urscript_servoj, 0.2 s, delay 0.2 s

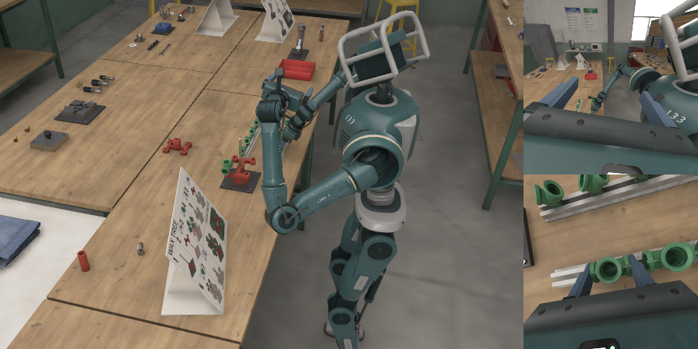R joints 37 85 -78 116 -147 39 67, 388 -410 39, 50 -5 -87, -11 -99 -1, 59. L joints 65 33 -13 117 -52 71 -25, 310 74 587, -20 -98 -7, -95 21 -22, 110. Torso joints 500. Base. Camera 206 1471 1283, 11 -79 -60, -99 -15 1
servoj([0.6519, 1.4922, -1.3586, 2.0293, -2.5709, 0.6728, 1.1691]) # right
rq_move(119) # right
servoj([1.1310, 0.5787, -0.2306, 2.0428, -0.9155, 1.2419, -0.4392]) # left
rq_move(0) # left
set_torso([0.500])
set_base([0.000, 0.000, 0.0000])

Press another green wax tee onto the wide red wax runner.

servoj([0.6586, 1.5044, -1.3521, 2.0436, -2.5533, 0.6807, 1.1575]) # right
rq_move(144) # right
set_base([0.000, 0.000, 0.0003])
